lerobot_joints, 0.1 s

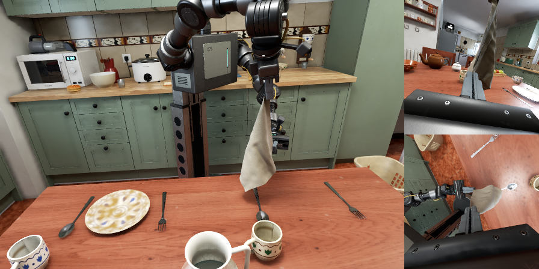R joints 122 23 -147 48 -78 73 -105, 618 -360 365, -9 39 -92, 51 -78 -38, 2. L joints 52 -13 -98 43 31 17 -114, 600 -275 149, 40 -90 19, -91 -41 -1, 2. Torso joints 715. Camera 922 -953 535, -64 65 -41, 73 68 -5
{"right_j1.pos": 122.3, "right_j2.pos": 22.7, "right_j3.pos": -147.1, "right_j4.pos": 47.8, "right_j5.pos": -77.7, "right_j6.pos": 73.5, "right_j7.pos": -105.3, "right_grip.pos": 2, "left_j1.pos": 52.4, "left_j2.pos": -13.1, "left_j3.pos": -97.6, "left_j4.pos": 42.6, "left_j5.pos": 31.4, "left_j6.pos": 17.2, "left_j7.pos": -113.7, "left_grip.pos": 1, "t1.pos": 714.8}

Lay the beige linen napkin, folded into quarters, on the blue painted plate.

{"right_j1.pos": 123.3, "right_j2.pos": 24.3, "right_j3.pos": -145.0, "right_j4.pos": 52.7, "right_j5.pos": -74.0, "right_j6.pos": 67.5, "right_j7.pos": -105.9, "right_grip.pos": 5, "left_j1.pos": 56.9, "left_j2.pos": -7.9, "left_j3.pos": -100.1, "left_j4.pos": 54.5, "left_j5.pos": 26.9, "left_j6.pos": 7.9, "left_j7.pos": -113.4, "left_grip.pos": 0, "t1.pos": 716.5}
